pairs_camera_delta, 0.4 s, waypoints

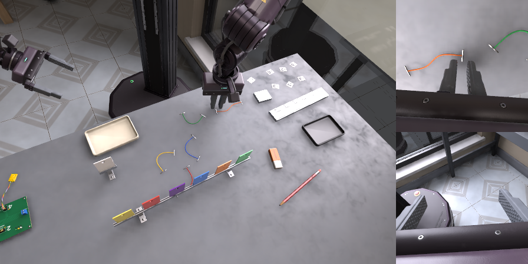R -431 -165 754, 80 33 50, -3 86 -52, 110. L 59 -88 744, -9 50 86, -99 3 -12, 14. Camera 1410, 9 -51 -86

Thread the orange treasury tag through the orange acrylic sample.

R: position x=+0 y=+0 z=+0 rotation rx=-0.1 ry=+0.0 rz=+0.0 | L: position x=-2 y=+2 z=+9
